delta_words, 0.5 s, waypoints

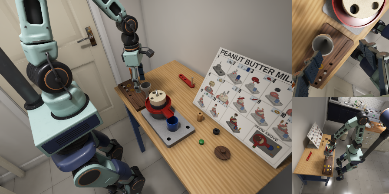R -103 477 636, 0 100 -1, -17 -1 -98, 87. Base. Camera 640, -11 67 74, 99 16 0

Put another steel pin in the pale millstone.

R left 98 down 56 away 109 tipaway 1 ccw 29 tipleft 1 close 60
